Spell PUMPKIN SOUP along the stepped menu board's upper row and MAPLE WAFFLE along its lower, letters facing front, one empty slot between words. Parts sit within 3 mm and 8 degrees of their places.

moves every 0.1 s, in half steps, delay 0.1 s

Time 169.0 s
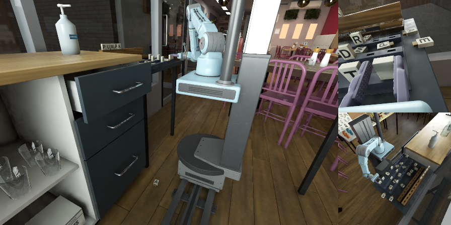C525 R511530622406501535535499594037e542454579

R513474498494500483500
R498476499489498468500
R490472501482498452500
R490466501475500436500
R490466501475500429500
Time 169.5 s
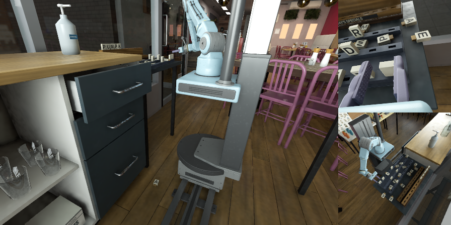C525 R510523622413538531534500594037e529439564

R493468503474500426500
R498480503473502425500e419480426
R499490502472500422500e411508442
R497500501472500418500e405536460
R501510503470500417500
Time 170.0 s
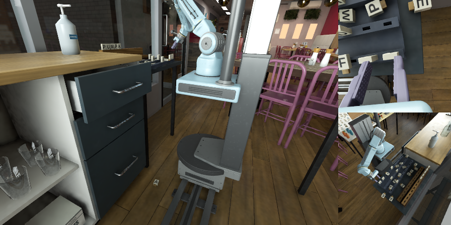C525 R510518623462592514534500594037e506436545

R502516501471500420500
R502518501471500420500
R500518500475500429500
R500518500480500444500
R501518498487502464500
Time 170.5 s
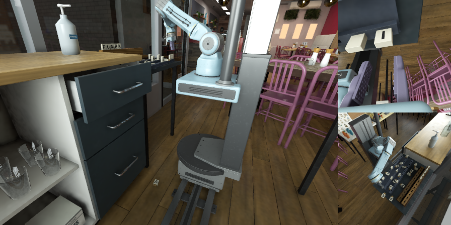C525 R510521623527596490534500594037e488457548

R501518498494502483500
R502516501
R500514500
R500510500
hold
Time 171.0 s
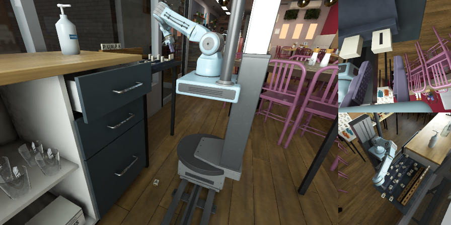C525 R510525623535593488535500594037e486462549

hold
R500512500499502497500
R500524500499504497500
R500524500
R501514498
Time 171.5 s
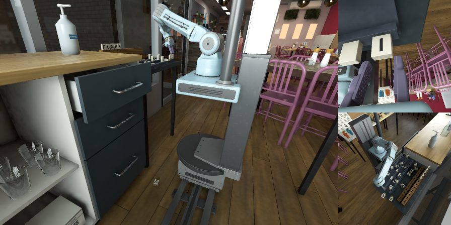C525 R510529623536592487536499593037e486464550

R499506497
R498504499500500500487
hold
R498500499
hold
